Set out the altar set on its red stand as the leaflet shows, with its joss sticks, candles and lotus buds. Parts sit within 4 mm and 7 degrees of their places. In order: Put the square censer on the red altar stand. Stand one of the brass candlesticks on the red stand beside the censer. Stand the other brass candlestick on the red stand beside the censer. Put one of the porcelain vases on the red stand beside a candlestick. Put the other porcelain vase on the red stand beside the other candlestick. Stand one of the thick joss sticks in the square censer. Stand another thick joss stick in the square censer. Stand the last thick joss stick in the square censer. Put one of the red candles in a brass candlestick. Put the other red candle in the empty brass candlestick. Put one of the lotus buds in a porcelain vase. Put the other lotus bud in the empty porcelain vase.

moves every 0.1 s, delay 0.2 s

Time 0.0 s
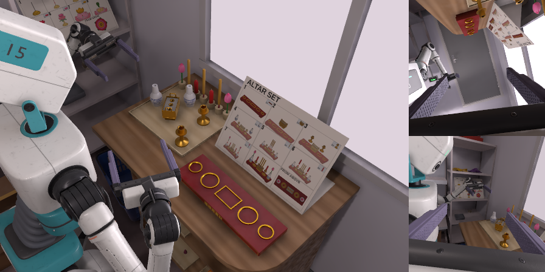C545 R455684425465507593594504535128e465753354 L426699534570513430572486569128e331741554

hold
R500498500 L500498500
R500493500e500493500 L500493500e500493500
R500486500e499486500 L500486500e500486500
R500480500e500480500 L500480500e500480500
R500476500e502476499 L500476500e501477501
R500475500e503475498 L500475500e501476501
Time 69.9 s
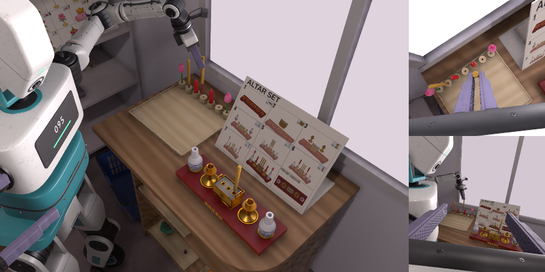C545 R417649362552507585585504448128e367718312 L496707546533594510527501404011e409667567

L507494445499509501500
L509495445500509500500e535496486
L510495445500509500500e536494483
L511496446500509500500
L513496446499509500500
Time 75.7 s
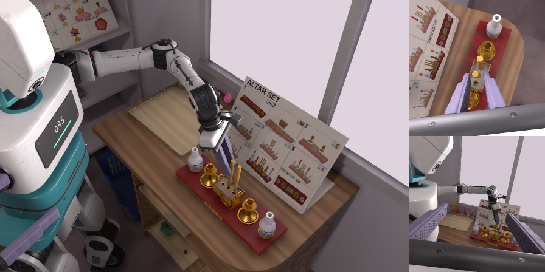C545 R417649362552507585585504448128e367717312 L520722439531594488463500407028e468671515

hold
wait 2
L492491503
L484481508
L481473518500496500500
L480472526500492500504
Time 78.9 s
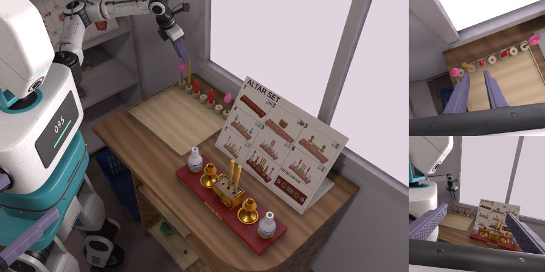C545 R417649362552507585585504448128e367718312 L478717578528595517554500416032e385666568

hold
hold
hold
hold
L504513502
L508526505
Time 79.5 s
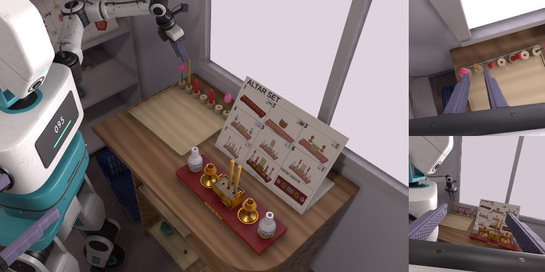C545 R417649362552507585585504448128e367717312 L477719582527594519558500418032e384666567

L509530506e506503501
L508526506500501499488e507505501
L506519504
L503512502500500500500
L501505501
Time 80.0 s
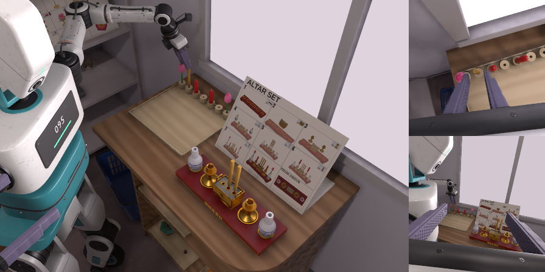C545 R417649362552507585585504448128e367717312 L481732584527594519557500418032e387667568

L501501500
L500500500
L500500500500500500490
hold
hold
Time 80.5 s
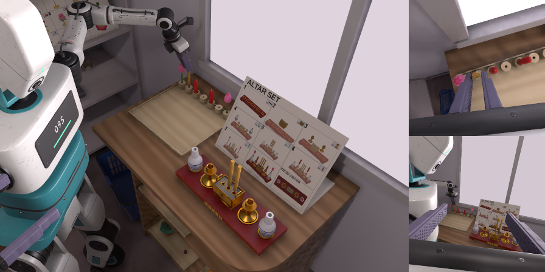C545 R417649362552507585585504448128e367717312 L481734585527594519557500418011e388667568

L500500500500500500497
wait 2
L500488500
L500475500
L500463500
L499458497500501500500
L495459483500505500500
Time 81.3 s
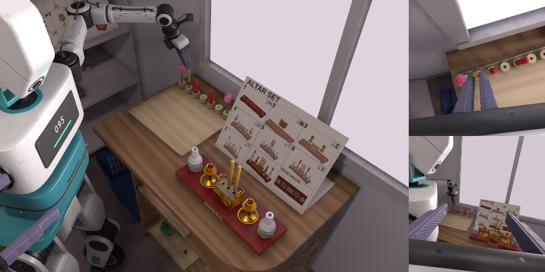C545 R417649362552507585585504448128e367718312 L481727585527594519557500418011e388667568

L490465468500508500500
L489474457500509500500
L490481451500510501500e501502500
L493486448500510501500e506505501
L497489447500509500500
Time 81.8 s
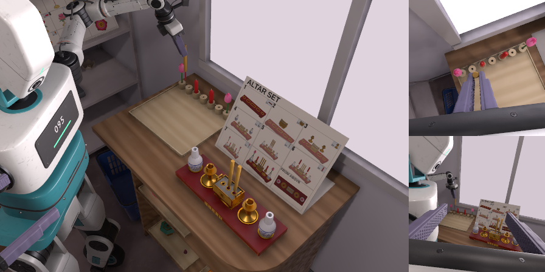C545 R417649362552507585585504448128e367718312 L477708570530594516547500412011e386667568

L501492446500509500500
L504493446499510501500
L508493446499510501500
L511493447499510501500
L514494447499510501500
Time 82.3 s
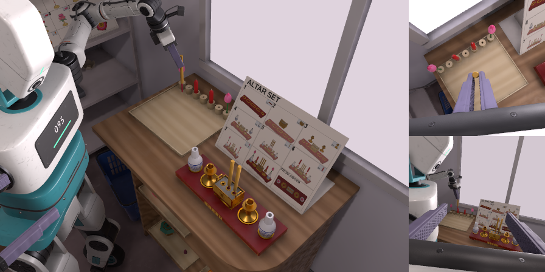C545 R417649362552507585585504448128e367717312 L478702541532594511531501405011e398667568

L516495448500509500500
L518495449500509500500
L520496449499509500500
L522496450499509500500e547496478
L523496451500510500500e545494475
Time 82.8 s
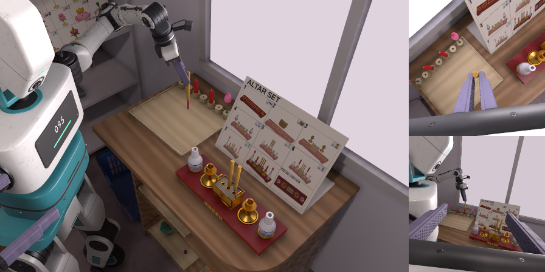C545 R417649362552507585585504447128e367717312 L486699513532595506513501401011e425666562

L523496451500510500500
L523498451500509500500
L523499451500509499500
L522499451499509499500
L522500451499510500500
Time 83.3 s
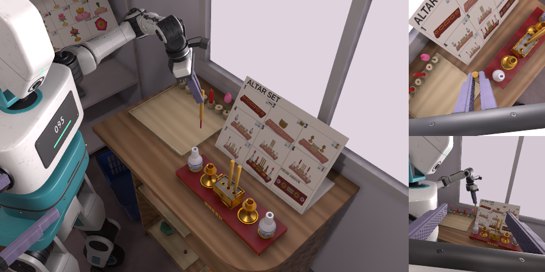C545 R417649362552507585585504447128e367717312 L499698486532595500496502400011e449664545

L522502450500510500500
L520506450500510499500e523498464
L518510451499510499500e519498465
L515516457499510499500
L511522464500509500500
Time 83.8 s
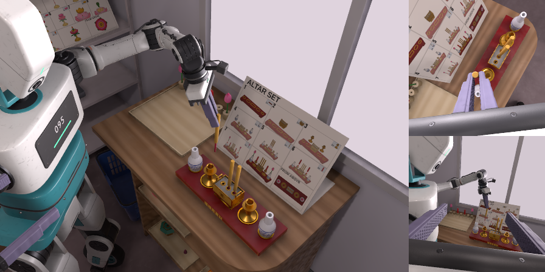C545 R417649362552507585585504447128e367718312 L511699459531595494478502403011e463663525

L507525475500507500500
L503523485499505499500
L501514495499503499500
hold
L500500500
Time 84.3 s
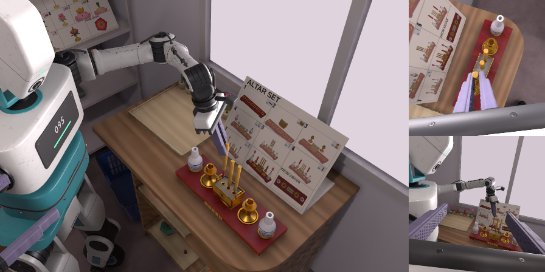C545 R417649362552507585585504448128e367717311 L515711444530595490465501406011e467668517

L500500500
L500501500
L500504501
L500508500499500500500
L501510500
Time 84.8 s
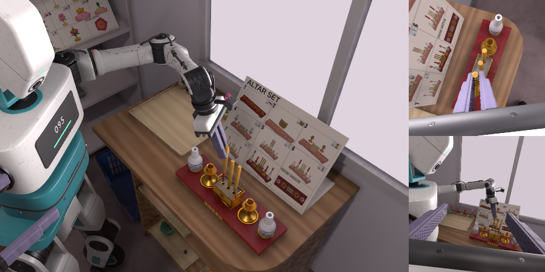C545 R417649362552507585585504448128e367718312 L515712444530595490464501407011e467668518

L500510500
L500510500
L500511500
L500512500
L500512500
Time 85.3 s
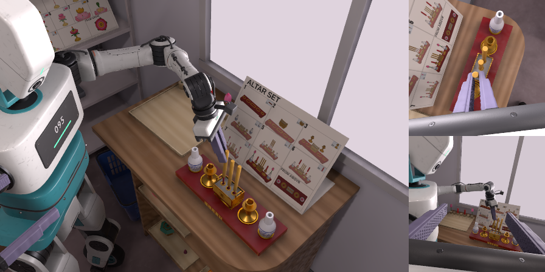C545 R417649362552507585585504448128e367718312 L516718444530595489464500407011e466671519

L500509500
L500505500
L500502500
L500501500
hold
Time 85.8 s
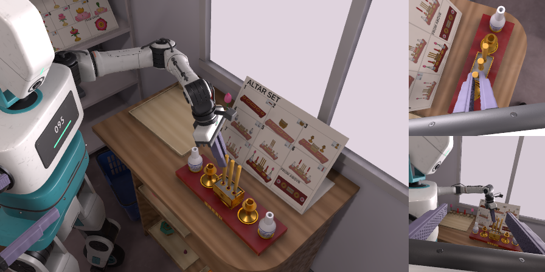C545 R417649362552507585585504448128e367718312 L516722444530595489464500407011e466673519

hold
L500500500500500500517
hold
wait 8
L492491503
L484481508
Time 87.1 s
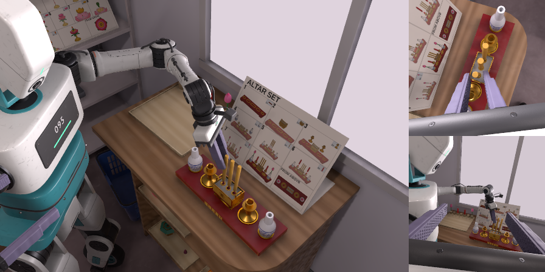C545 R417649362552507585585504448128e367718312 L516722444530595489464500407028e466673519

L483471515500497500500e495484514
L485467522500494500510
L484477535500492500500
L481491546500491500500
L481501553500490499500
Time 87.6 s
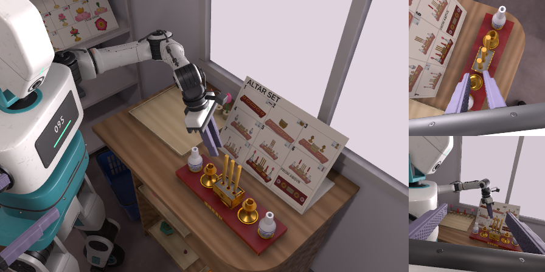C545 R417649362552507585585504448128e367718312 L508709452531594490470500405028e462667529

L483506554501491500500
L486509554501491500500
L488511553500491500500
L490512554500491500500
L492513555501491500500
